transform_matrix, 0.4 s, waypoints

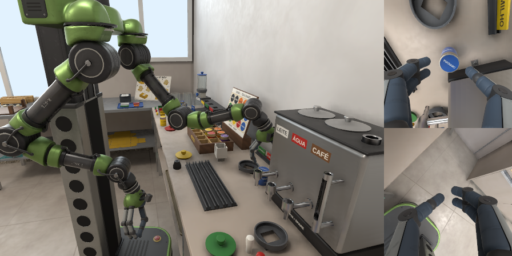R 175 -305 740, 14 -61 -78, -50 -72 48, 12, tips 0 -15 146, 12 14 147, -12 14 147. L 682 -40 900, -1 0 -100, 99 -11 -1, 62, tips 0 40 145, 12 -38 147, -12 -39 147. Base. Camera 383 -919 1358, -2 94 -34, 100 2 0
right matrix: 0.855 -0.500 0.136 0.175 -0.326 -0.723 -0.609 -0.305 0.402 0.477 -0.782 0.740; gripper: 0.012; thumb: 0.000 -0.015 0.146; index: 0.012 0.014 0.147; middle: -0.012 0.014 0.147
left matrix: 0.111 0.994 -0.009 0.682 0.994 -0.111 0.003 -0.040 0.002 -0.010 -1.000 0.900; gripper: 0.062; thumb: 0.000 0.040 0.145; index: 0.012 -0.038 0.147; middle: -0.012 -0.039 0.147
base: 0.000 0.000 0.000

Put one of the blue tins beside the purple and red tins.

right matrix: 0.855 -0.500 0.136 0.175 -0.326 -0.723 -0.610 -0.304 0.403 0.477 -0.781 0.740; thumb: 0.000 -0.015 0.145; index: 0.012 0.013 0.147
left matrix: 0.142 0.990 -0.001 0.685 0.990 -0.142 0.002 -0.049 0.002 -0.002 -1.000 0.894; thumb: 0.000 0.039 0.145
